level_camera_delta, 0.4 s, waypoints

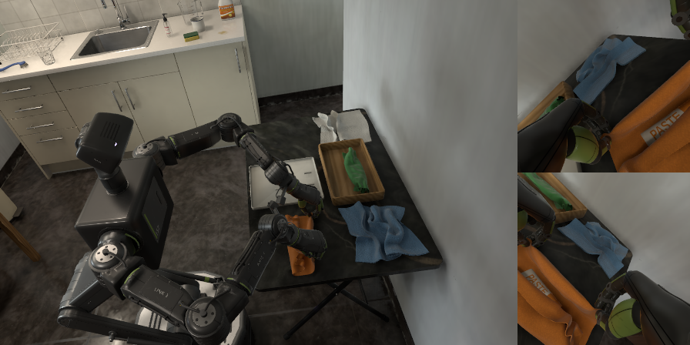R 27 962 670, 0 100 0, 98 0 20, 0, tips 15 41 122, 23 55 124, 7 55 123, -10 43 56, -22 41 51. L 42 1009 874, 0 100 1, -99 0 12, 0, tips 16 -43 122, 23 -57 124, 6 -56 124, -10 -43 56, -22 -41 51. Base. Camera 1029, -10 66 74, 99 15 0

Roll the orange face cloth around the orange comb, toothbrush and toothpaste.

R500500500t500505498i500498499m500499499r500500500l500500500 L491482500t500495498i500505499m500503499r500500500l500500500 B500500500
